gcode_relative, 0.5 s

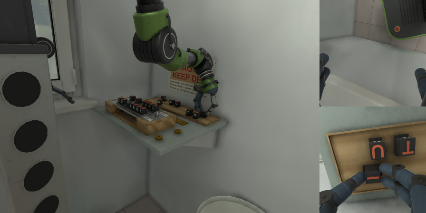R 496 -348 39, 2 4 -100, 43 90 4, 22, tips 0 -19 146, 12 19 147, -12 20 146. L 154 193 52, 32 -11 -94, -88 32 -34, 126, tips 0 75 145, 12 -74 147, -12 -74 147. Base. Camera -312 -472 309, 87 37 -31, 41 -91 4

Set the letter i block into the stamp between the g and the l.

T1 G91 G1 X-0.7 Y1.8 Z35.3 A0.0 B0.0 C0.5 S19.2
T1 M100 (thumb) 0.0 -1.7 -1.0
T1 M100 (index) 0.0 0.2 -0.5
T1 M100 (middle) 0.0 -2.3 -0.3
